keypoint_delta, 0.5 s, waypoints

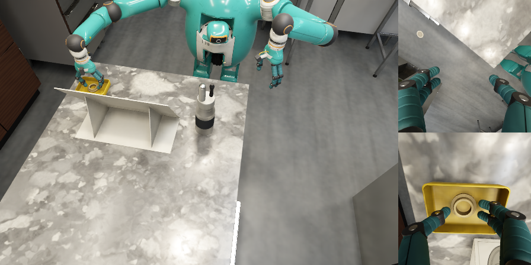R -491 961 932, 0 100 -2, 100 0 -6, 50, tips 0 -35 145, 12 34 147, -12 32 146. L 294 780 822, -1 100 -1, -42 0 91, 92, tips 0 55 145, 12 -54 147, -12 -54 147. Base. Camera 1912, 2 82 57, 100 -2 0

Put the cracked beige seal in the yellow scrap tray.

R507442505475501501524501498t500489500i500512500m500514500 L500500500498500504502500496t500500500i500499500m500499500 B500500500
